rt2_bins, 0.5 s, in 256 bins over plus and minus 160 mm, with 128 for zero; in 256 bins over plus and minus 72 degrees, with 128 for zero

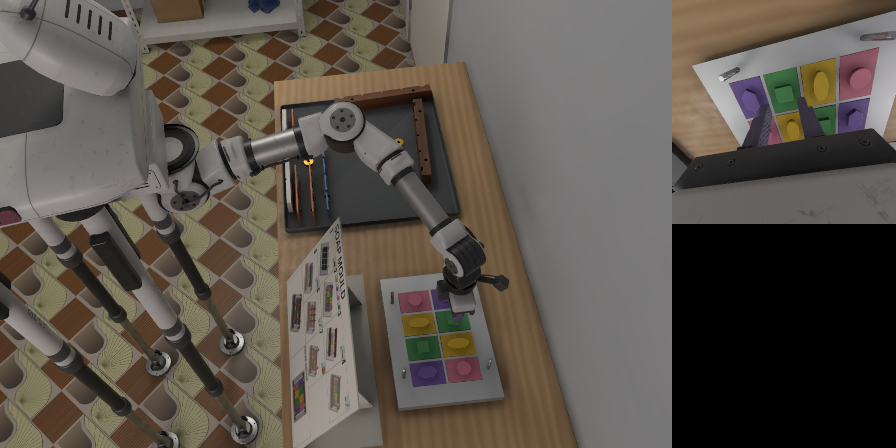R 763 -300 85, 1 0 -100, -14 -99 0, 37. Base. Camera 445 -861 1336, 7 56 -82, 97 -23 -7

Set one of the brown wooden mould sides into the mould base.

0 128 128 147 128 128 128 170 128 128 128
